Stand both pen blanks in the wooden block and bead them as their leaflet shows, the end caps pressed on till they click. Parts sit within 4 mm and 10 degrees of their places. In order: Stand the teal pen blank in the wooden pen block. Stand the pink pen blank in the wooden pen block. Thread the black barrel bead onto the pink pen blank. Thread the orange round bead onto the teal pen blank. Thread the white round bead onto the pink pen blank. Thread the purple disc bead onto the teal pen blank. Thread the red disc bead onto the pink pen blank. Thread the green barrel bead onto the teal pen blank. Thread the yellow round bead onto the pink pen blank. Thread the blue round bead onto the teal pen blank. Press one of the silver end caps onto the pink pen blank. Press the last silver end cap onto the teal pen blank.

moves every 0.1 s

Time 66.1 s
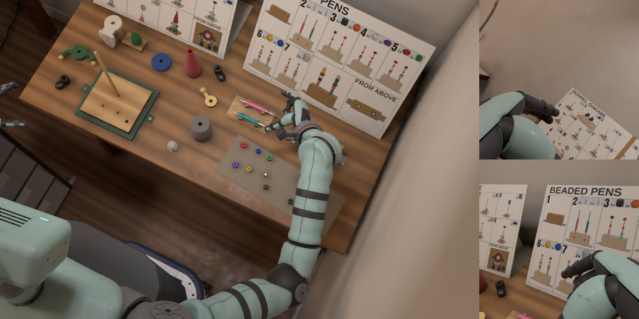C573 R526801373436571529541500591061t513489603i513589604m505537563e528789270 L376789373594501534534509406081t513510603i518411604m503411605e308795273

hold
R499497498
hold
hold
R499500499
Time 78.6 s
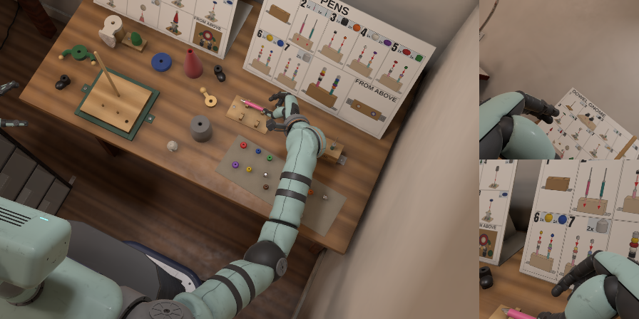C573 R523824387437571531544500590012t513522604i513557605m506536562e517793282 L376789373594501534534509406081t513510603i518411604m503411605e308795273

hold
hold
R496504501
R493511503
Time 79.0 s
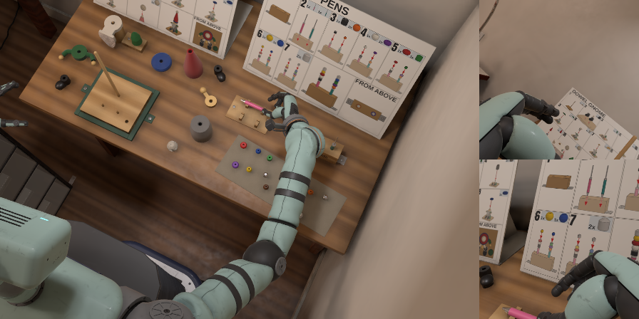C573 R522825387437571531544500590012t513522604i513557605m506536562e517793283 L376789373594501534534509406081t513510603i518411604m503411605e308795273

R490518504
R489523505
R491520504
R495514501
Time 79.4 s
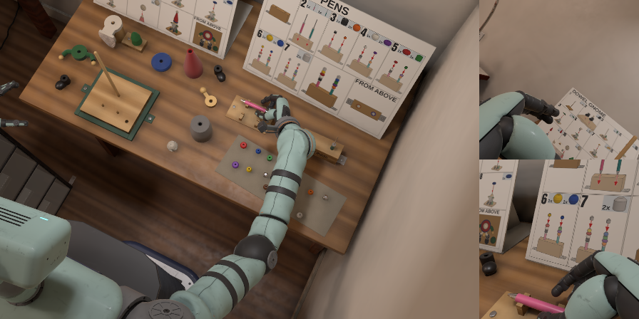C573 R518835389437571531544500590012t513522604i513557605m506536562e512794286 L376789373594501534534509406081t513510603i518411604m503411605e308795273

R497507499
R499501499
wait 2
Rt500502500i500497500
Rt500504500i500495500
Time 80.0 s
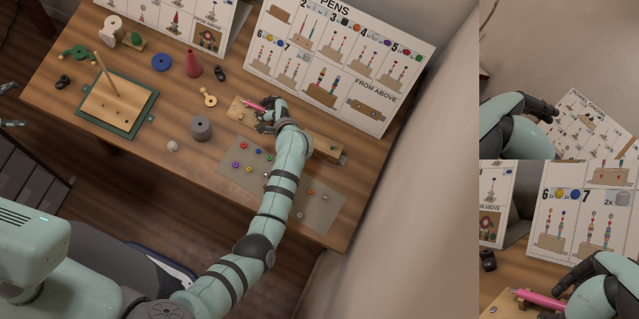C573 R518836389437571531544500590012t513522604i513557605m506536562e511795287 L376789373594501534534509406081t513510603i518411604m503411605e308795273

Ri500495500
Rt500503501i500495500
Rt499503500i500495500
Rt499504500i500494500
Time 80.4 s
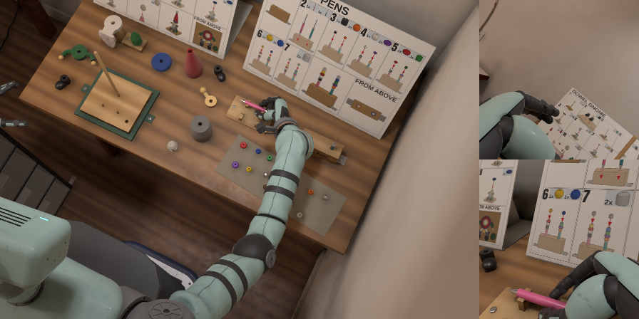C573 R518836389437571531544500590005t513526605i513551606m506536562e511795287 L376789373594501534534509406081t513510603i518411604m503411605e308795273

Rt500505500i501494500
hold
Rt500501500i500497499
Rt500504499i501493498
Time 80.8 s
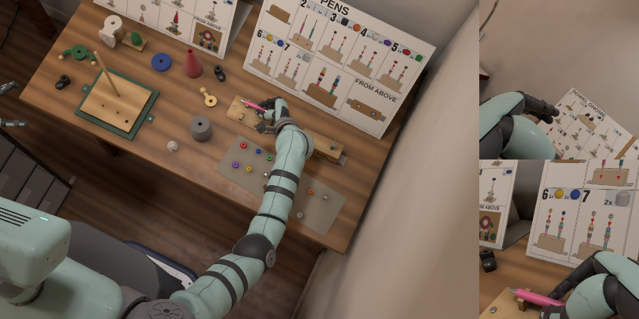C573 R518836390437571531544500590001t513529605i513548606m506536562e511795287 L376789373594501534534509406081t513510603i518411604m503411605e308795273

Rt501507497i502490496m500500497
hold
R500497498t501508498i502489497
R500490498t500508498i501490497m500500497
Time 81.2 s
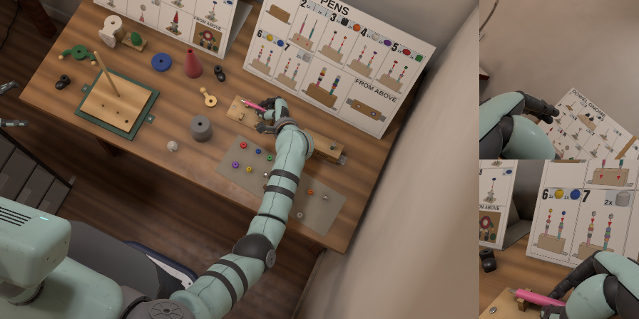C573 R518836389437571531544500590000t513529604i514547606m506536559e511795286 L376789373594501534534509406081t513510603i518411604m503411605e308795273

R501484498500500498500
R504481496498500494500m500500497
R506480494495500490500
R508482493493500487500m500500497
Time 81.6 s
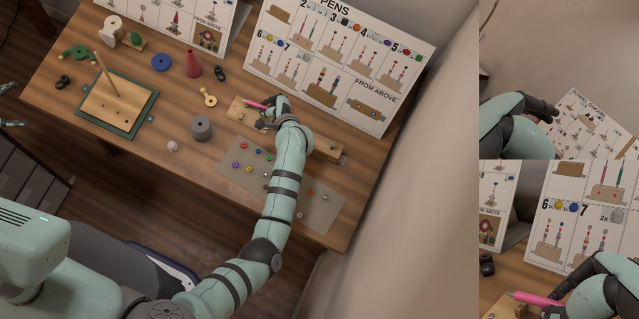C573 R519829388443577528545500589000t512529605i514546606m506536556e515793284 L376789373594501534534509406081t513510603i518411604m503411605e308795273

R509486492492500484500
R509487491491500483500
R509487491491500484500
R509487492492499484500i501492497m500501499
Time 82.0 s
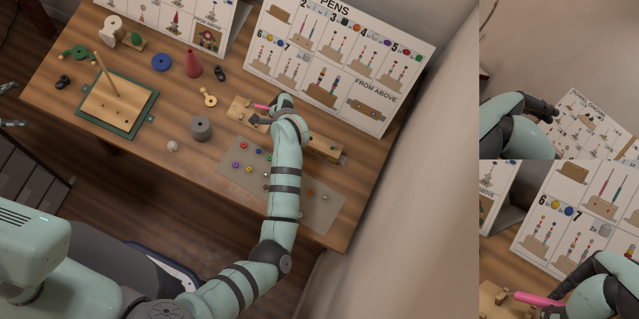C573 R524824384465592518545500589000t512529605i514546606m506536554e520790282 L376789373594501534534509406081t513510603i518411604m503411605e308795273

R509488492492499484500
R509488491491500483500
R509488491491500483500
R509488491491500484500
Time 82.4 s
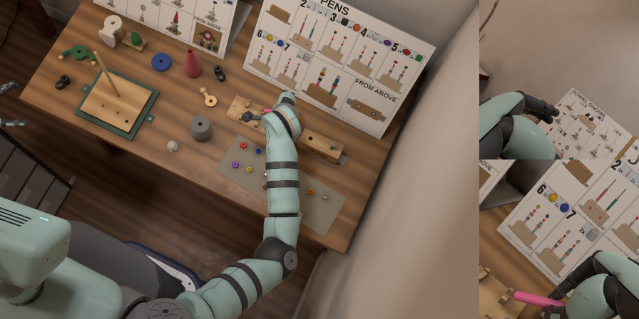C573 R529820381489599506544500590000t512529605i514546606m506537553e523786283 L376789373594501534534509406081t513510603i518411604m503411605e308795273

R509489492492500484500
R509489492492500483500
R509490491491500483500
R510490491491500484500
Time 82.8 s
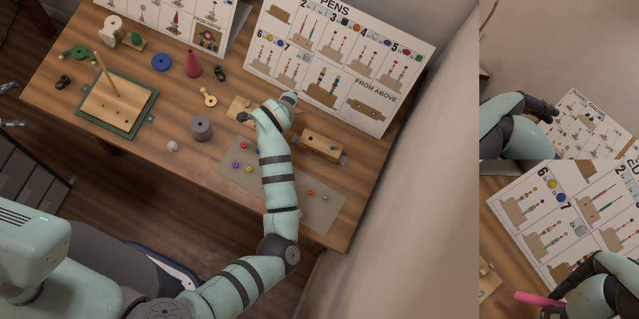C573 R534816377515599493544500590000t512529605i514546606m506537553e524783285 L376789373594501534534509406081t513510603i518411604m503411605e308795273

R511490490491500484500e503491504
R511491490491500483500
R511492490492500483500
R511493489492500484500
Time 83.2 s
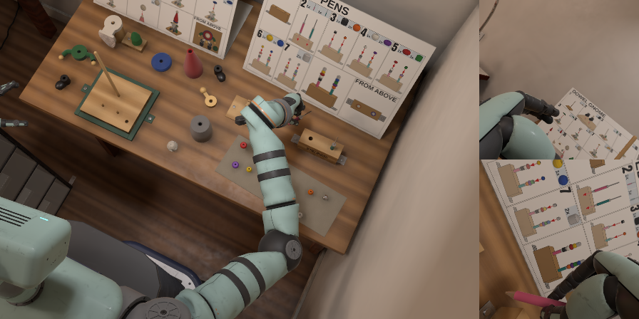C573 R540812372539590481544500590000t512529605i514546606m506537553e525780287 L376789373594501534534509406081t513510603i518411604m503411605e308795273

R513493489491500484500
R514494488491500484500
R513496488493500485500
R510498490495500489500
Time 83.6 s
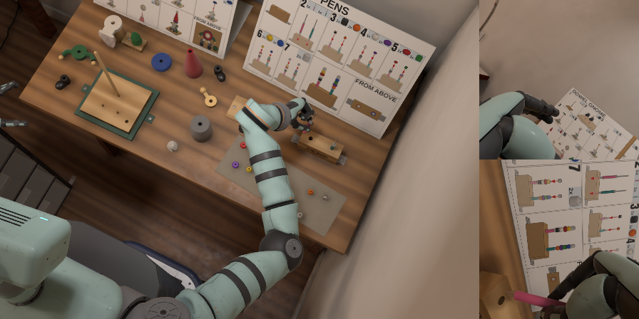C573 R547810367559576471544500590000t512529605i514546606m506537553e525779286 L376789373594501534534509406081t513510603i518411604m503411605e308795273

R507499493496500493500
R504498496
hold
hold
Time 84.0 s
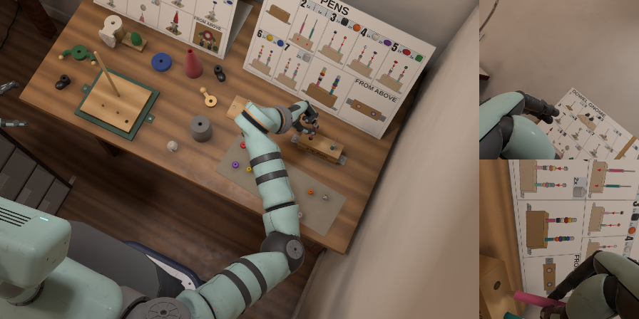C573 R549809366563571469544500590000t512529605i514546606m506537553e526779286 L376789373594501534534509406081t513510603i518411604m503411605e308795273

R499499499500500499500
Rt502509497
hold
R500499500
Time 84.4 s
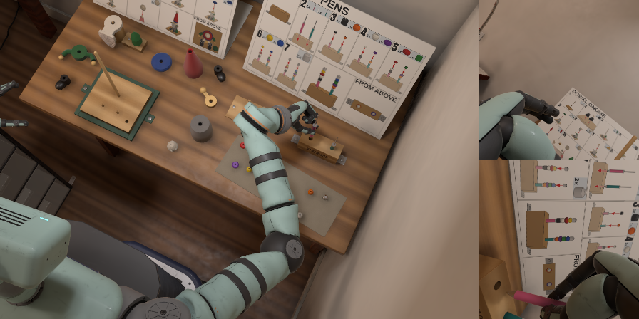C573 R549810366564570469544500590000t513529604i513546606m506537553e525780286 L376789373594501534534509406081t513510603i518411604m503411605e308795273

R501503501
R501507502
R501509501
R501510500
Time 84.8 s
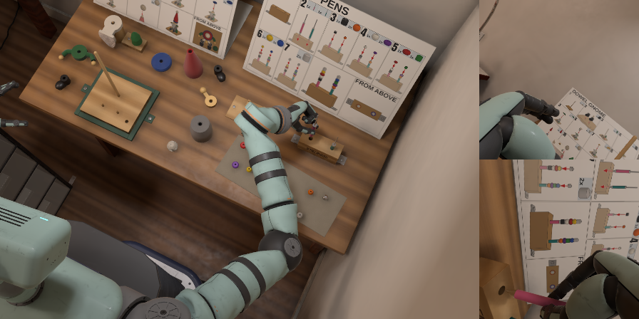C573 R549813367564570469544500590000t513530604i513546606m506537553e525780287 L376789373594501534534509406081t513510603i518411604m503411605e308795273

R500511499
R499512498
R499516498
R499519498e498503500
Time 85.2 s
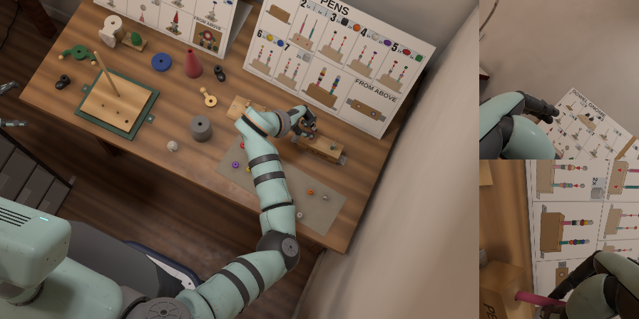C573 R549819367564570469544500590000t513530604i513546606m506537553e523782286 L376789373594501534534509406081t513510603i518411604m503411605e308795273

R499517497
R500513497
R500507498
hold
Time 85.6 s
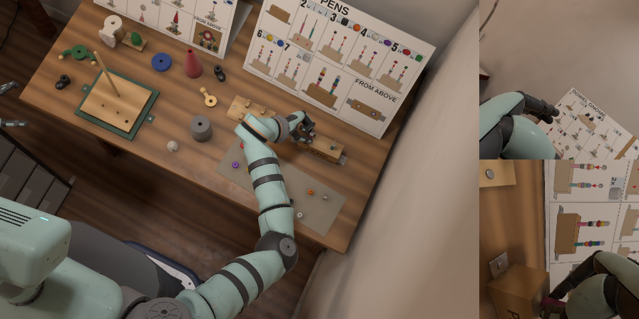C573 R549826366564570469544500590000t513530604i513546606m506537553e523783286 L376789373594501534534509406081t513510603i518411604m503411605e308795273

hold
Rt500506499i501493498
Rt500502499i500498499
Rt500499500i500501500
Rt500499500i500501500
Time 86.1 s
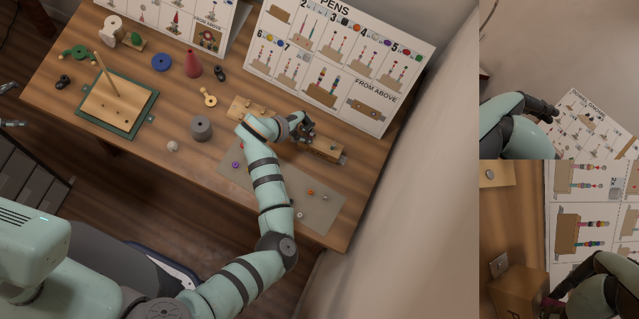C573 R549826366564570469544500590001t513528604i513547606m506537553e523783286 L376789373594501534534509406081t513510603i518411604m503411605e308795273

Rt500498500i500502500
Rt500498500i499502500
Rt500494500i499507499m500500501
Rt500493500i499509499m500499504
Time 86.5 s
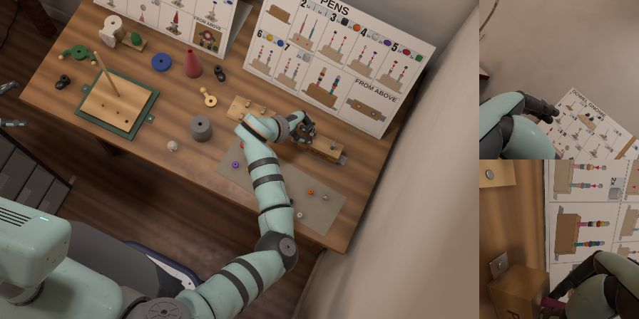C573 R549826366564570469544500590005t513526604i513550606m506538554e523783286 L376789373594501534534509406081t513510603i518411604m503411605e308795273

Rt500495500
Rt500498500i500504500m500498504
R499498499m500498503
R496493501m500499503
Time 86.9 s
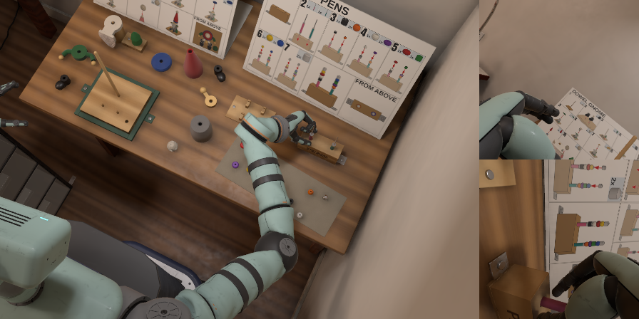C573 R549825366564570469544500590013t513521604i513557605m506535558e523783286 L376789373594501534534509406081t513510603i518411604m503411605e308795273

R492486503
R487480504501501501500
R484478502503503502500m500501501
R486484495506506503500
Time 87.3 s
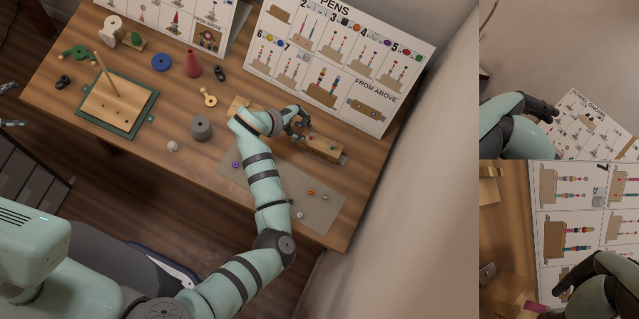C573 R544818368562572469546499589012t513521604i513557605m506535560e522783288 L376789373594501534534509406081t513510603i518411604m503411605e308795273

R491492487510508504500m499501501
R495498481512510504500m499501501
R497501478513511505500m500501501e501514482
R497502478513512505500m500501501e500514481
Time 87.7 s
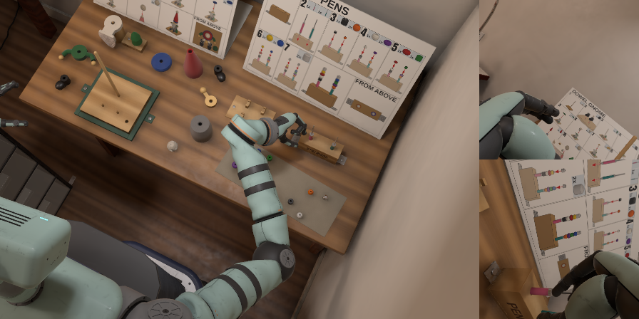C573 R540817361553581474558488580013t513521604i513557605m505536561e522789281 L376789373594501534534509406081t513510603i518411604m503411605e308795273

R496503478513512505500
R496503479513512506500m500500501
R497503480513512506500
R497503480513511505500
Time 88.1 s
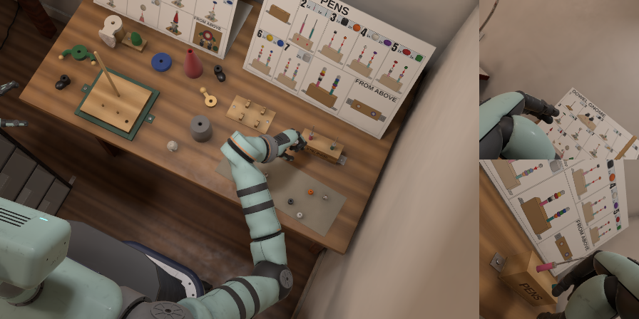C573 R539819352541590483573479565013t513521604i513557605m505537562e520796272 L376789373594501534534509406081t513510603i518411604m503411605e308795273

R497503479513511505500
R498503480512512505500
R498503481512512505500
R497503481513511506500e493512482
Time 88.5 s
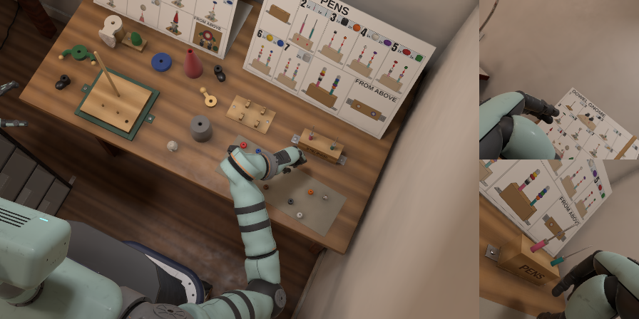C573 R537821344531595495585475546013t513521604i513557605m505536562e516803263 L376789373594501534534509406081t513510603i518411604m503411605e308795273

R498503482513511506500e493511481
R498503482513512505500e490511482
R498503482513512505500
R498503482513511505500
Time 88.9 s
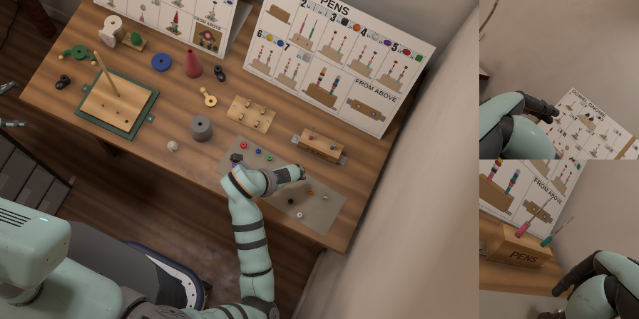C573 R536823337523597511593475526013t513521604i513557605m505536562e513808255 L376789373594501534534509406081t513510603i518411604m503411605e308795273

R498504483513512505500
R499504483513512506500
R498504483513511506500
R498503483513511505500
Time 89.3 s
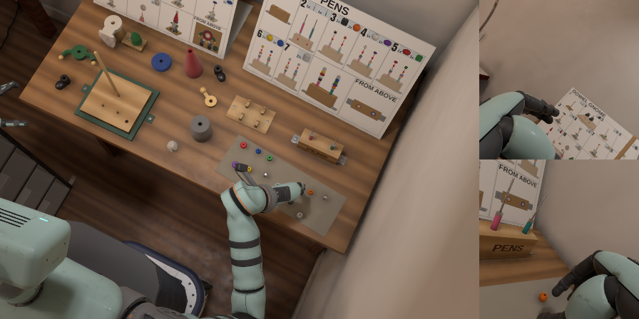C573 R535825330517595527598481504013t513521604i513557605m505536562e507812246 L376789373594501534534509406081t513510603i518411604m503411605e308795273

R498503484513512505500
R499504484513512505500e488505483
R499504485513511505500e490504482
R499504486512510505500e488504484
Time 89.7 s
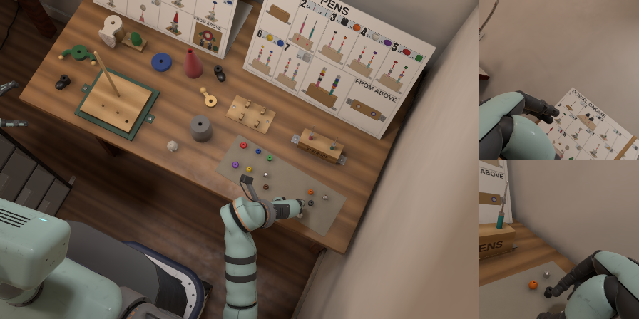C573 R535827324515589543598491484013t513521604i513557605m505536562e501815238 L376789373594501534534509406081t513510603i518411604m503411605e308795273

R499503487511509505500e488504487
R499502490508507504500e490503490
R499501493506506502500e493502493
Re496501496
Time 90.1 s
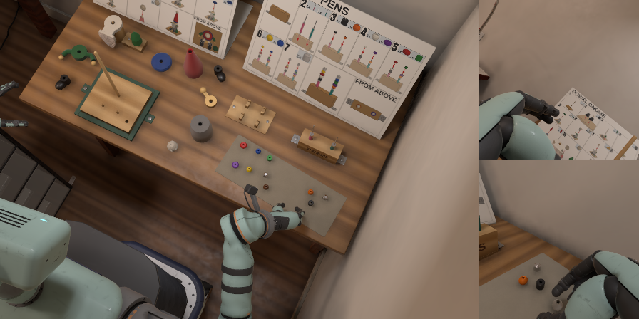C573 R535828320516584552596499472013t513521604i513557605m505536562e497816233 L376789373594501534534509406081t513510603i518411604m503411605e308795273

hold
R500499499
hold
R501499499
R506500500501501500500
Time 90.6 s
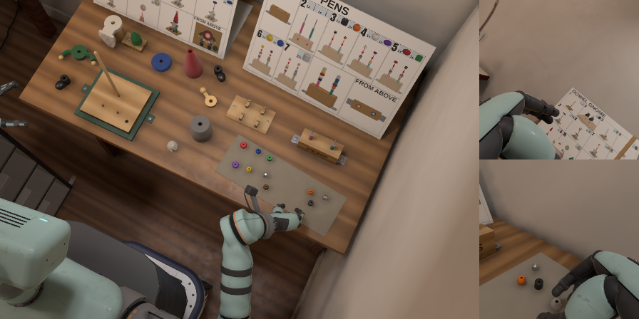C573 R535829319516583553596500471013t513521604i513557605m505536562e497816233 L376789373594501534534509406081t513510603i518411604m503411605e308795273

R513501501501503500500
R523502502501505500500
R530505504501506500500
R525512507501505500500e513495509
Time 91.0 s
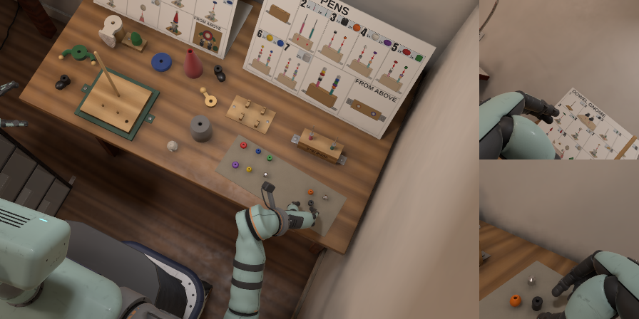C573 R545831321520583553593500464013t513521604i513557605m505536562e500816236 L376789373594501534534509406081t513510603i518411604m503411605e308795273

R516517509e512496507
R508515508500501499500e507498506
R503511505
R501505502
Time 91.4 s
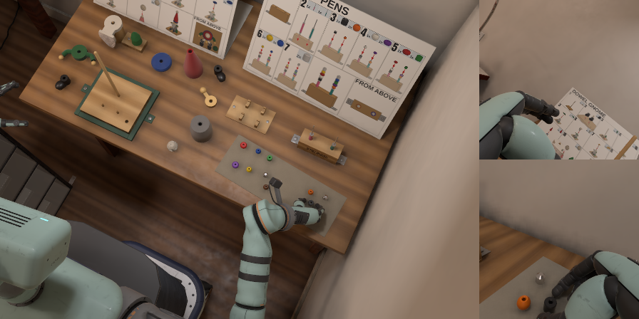C573 R549838325521583552593500463013t513521604i513557605m505536562e503814238 L376789373594501534534509406081t513510603i518411604m503411605e308795273

hold
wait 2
Rt500505500i500495500
hold
Ri500495500
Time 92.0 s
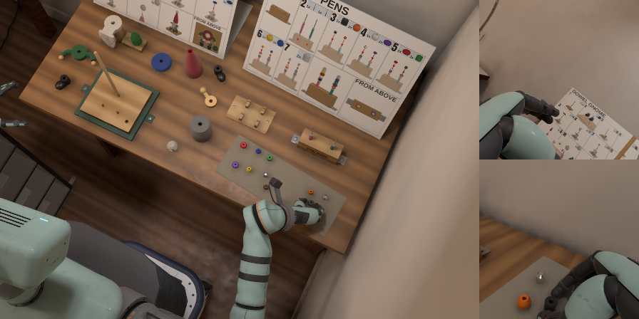C573 R549838325521583552593500463009t513524605i513554605m505536562e503814238 L376789373594501534534509406081t513510603i518411604m503411605e308795273

Rt499505500i500495500
Rt499504500i500495500
Rt499505500i501494500
Rt499502499i500497499
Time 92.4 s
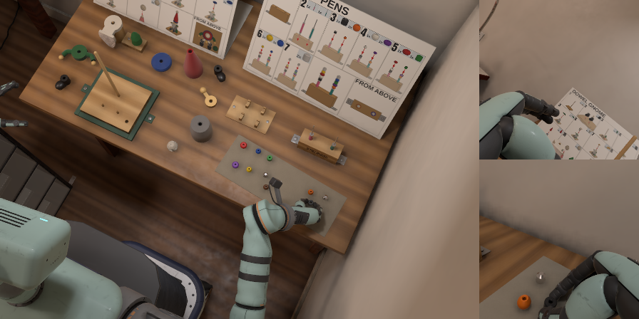C573 R549838325521583552593500463004t513527605i513550606m505536562e503814238 L376789373594501534534509406081t513510603i518411604m503411605e308795273

Rt500506498i501494498m500500498
R500495499t500505498i501495498m500500497
R500488500t500506499
R500478506500499500500t500506499m500500497
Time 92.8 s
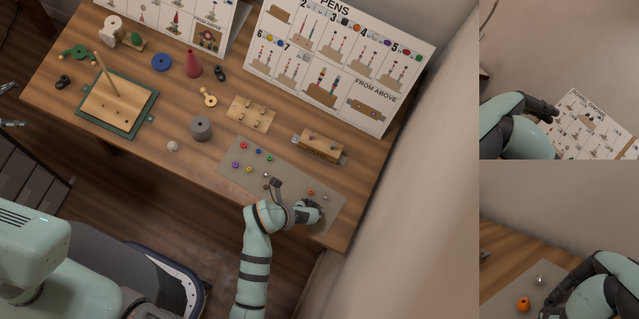C573 R549836325521583552593500463003t513527605i513549606m505537560e503815239 L376789373594501534534509406081t513510603i518411604m503411605e308795273

R500469517500497500500
R500465529500496500500m500500498e509495532
R500464536500494500500e512491538
R500464539500493500500e511489540
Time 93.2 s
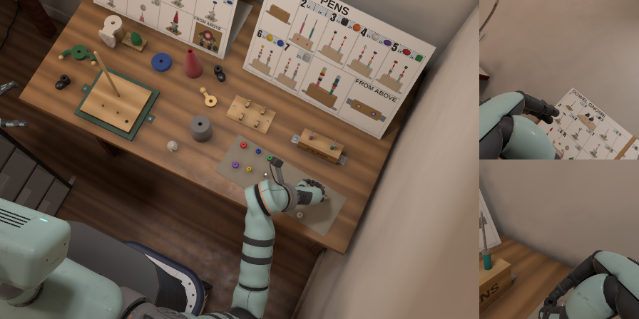C573 R549822336518583553595500469003t513528605i513550606m505537558e506813252 L376789373594501534534509406081t513510603i518411604m503411605e308795273

R500464540500494500500e510487542
R500465539501494500500e509484541
R500466537501494500500t500506498i501494498e508482537
R500471530501495500500m500500499e507483530
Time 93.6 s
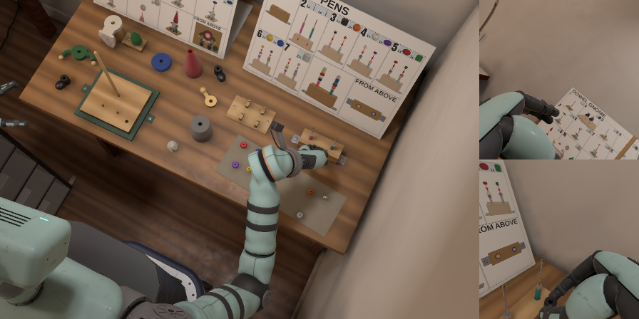C573 R549807354513583555597500477003t513528605i513550606m505537558e510806270 L376789373594501534534509406081t513510603i518411604m503411605e308795273

R500480520500496500500t500507498i501493498m500500498
R500488510t500508498i501492498
R500494503t501507498i501494498m500500498
R500498500t500505499i500495499m500500499
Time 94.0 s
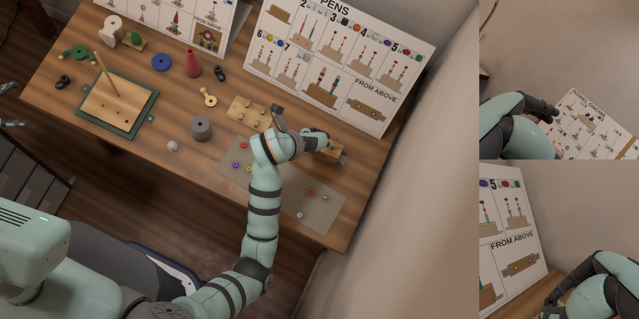C573 R548802360511583555598500481002t513528605i513549606m506537556e511802276 L376789373594501534534509406081t513510603i518411604m503411605e308795273

Rm500500501
hold
R500500502
R500500507
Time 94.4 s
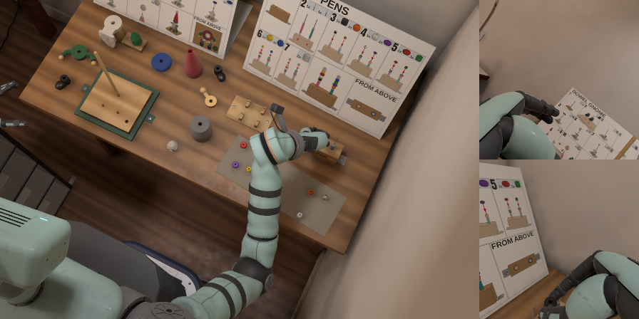C573 R548802361511583555598500481003t513528605i513550606m506537557e511802276 L376789373594501534534509406081t513510603i518411604m503411605e308795273

R501500509
R501501509
R500501506
R500501502
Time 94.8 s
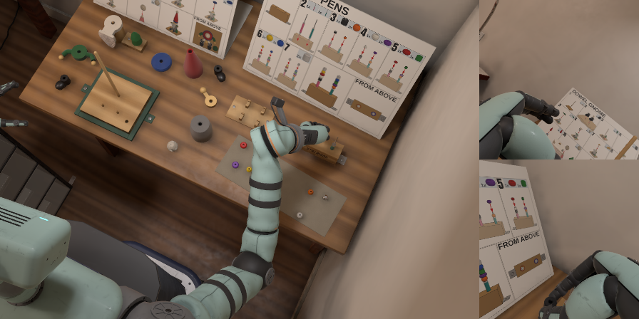C573 R549803365511583555598500481003t513528605i513550606m506537557e511800279 L376789373594501534534509406081t513510603i518411604m503411605e308795273

R500501500
R500503499
R500504498
R500505498
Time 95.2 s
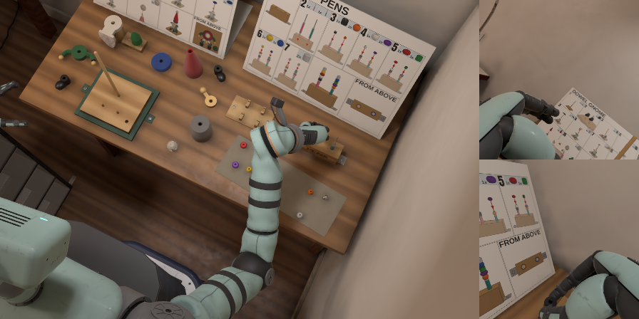C573 R549805365511583555598500481003t513528605i513550606m506537557e511801278 L376789373594501534534509406081t513510603i518411604m503411605e308795273

R500508499
R501511499
R501514498
R501517498e504502491
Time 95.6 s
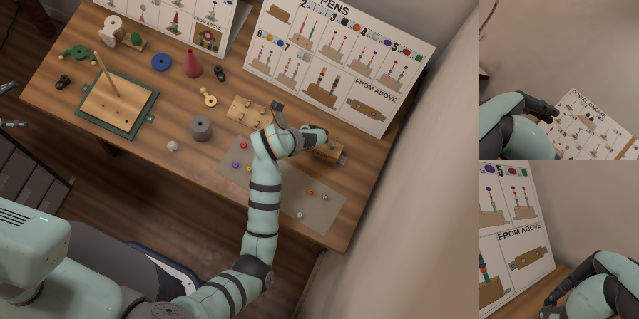C573 R549810365511583555598500481003t513528605i513550606m506537557e511802277 L376789373594501534534509406081t513510603i518411604m503411605e308795273

R501517498
R500514498
R500509498
R500505499
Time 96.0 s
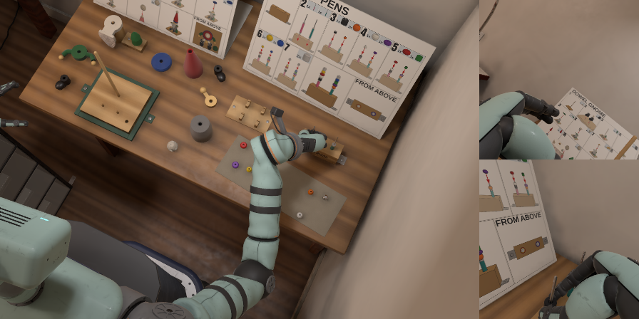C573 R549817365511583555598500481003t513528605i513550606m506537557e511803274 L376789373594501534534509406081t513510603i518411604m503411605e308795273

R500502499
hold
hold
Rt500504499i500496499
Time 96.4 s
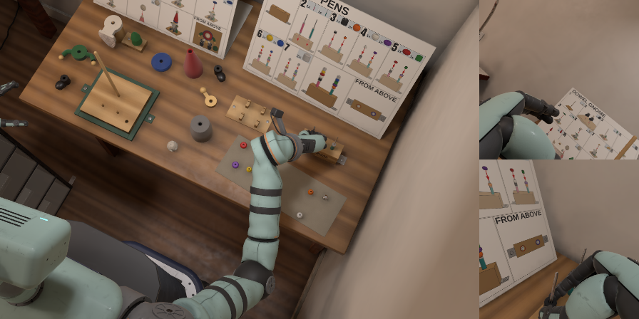C573 R549818365511583555598500481003t513528605i513550606m506537557e511803274 L376789373594501534534509406081t513510603i518411604m503411605e308795273

Rt500501500i500499500
Rt500499500i500501500
Rt500499500i500501500
Rt500498500i500502500
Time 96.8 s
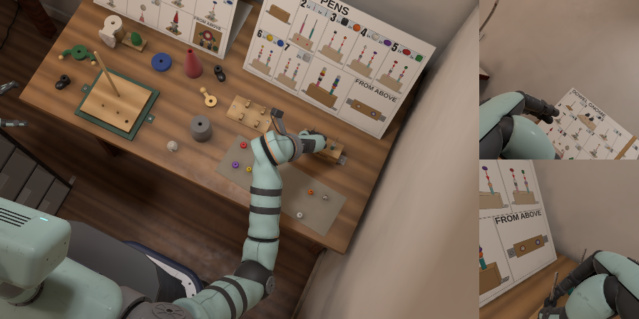C573 R549818365511583555598500481005t513526605i513551606m506537557e511803274 L376789373594501534534509406081t513510603i518411604m503411605e308795273

Rt500497500i500503500
Rt500495500i499506500m500500501
Rt500495499i500507499m500499503
Ri500505499m500500504
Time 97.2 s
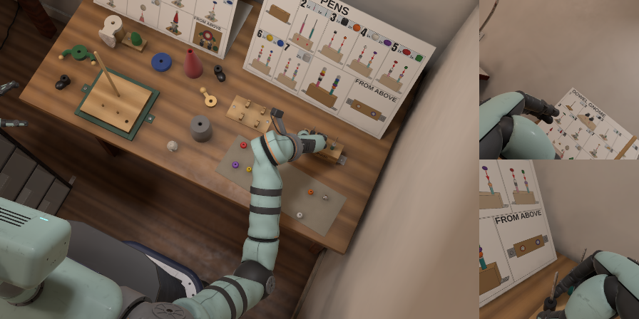C573 R549818365511583555598500481012t513522605i513557606m506536559e511803274 L376789373594501534534509406081t513510603i518411604m503411605e308795273

Ri500502499m500500504
R500498498m500500502
R498498492m500500502
R497498483
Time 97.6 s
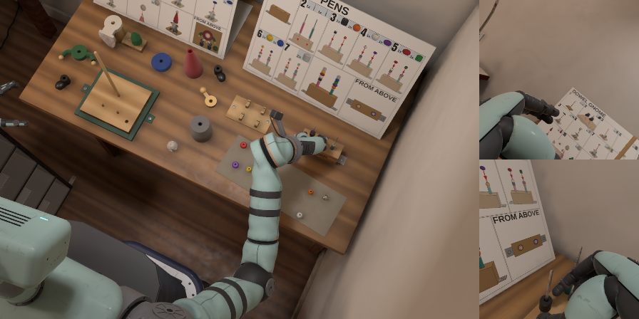C573 R549818362511583555598500481014t513521604i513558605m506536562e511804273 L376789373594501534534509406081t513510603i518411604m503411605e308795273

R495502470501504500500
R494507459501510500500e487518474
R494512454500515500500e481519474
R494515453500518500500e475519476
